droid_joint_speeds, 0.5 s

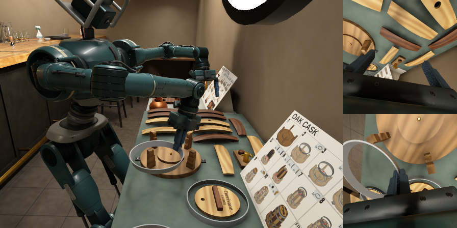R joints 97 19 -105 87 -81 93 -83, 454 -96 124, -14 -22 -97, 50 83 -26, 3. L joints 99 79 -94 115 98 -69 -9, 445 305 203, 30 -30 -90, 71 71 0, 110. Torso joints 380. Base. Camera 705 -790 531, -35 87 -36, 92 38 4

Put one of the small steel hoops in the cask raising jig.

[-0.12, -0.69, 0.10, -0.95, 0.29, 0.09, 0.85, 1.00, 0.00, 0.00, 0.00, 0.00, 0.00, 0.00, 0.01, 0.00, 0.000, 0.000, 0.000, 0.000]
